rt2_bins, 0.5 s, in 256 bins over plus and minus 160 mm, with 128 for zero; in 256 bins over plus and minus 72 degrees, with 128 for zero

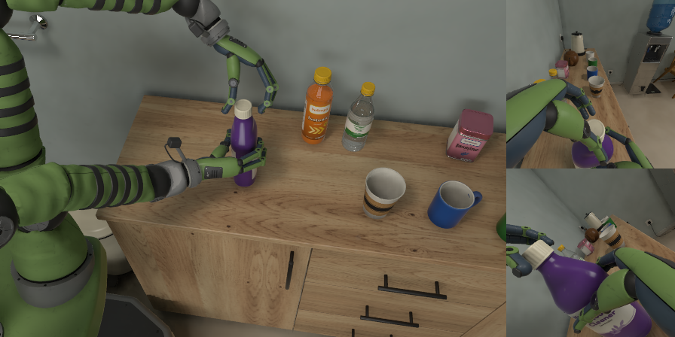R 440 507 126, 26 93 -26, 96 -27 0, 62, tips 15 3 148, 24 79 144, 6 81 144. L 444 503 244, 8 -50 -86, -99 -16 0, 63, tips 15 -2 145, 23 -80 144, 6 -80 143. Camera 568 -173 966, -9 58 -81, 99 15 0

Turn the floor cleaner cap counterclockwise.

0 128 128 128 128 128 128 153 128 128 128 128 127 127 128 127 127 128 128 128 128 128 128 143 128 126 128 128 135 128 128 136 128
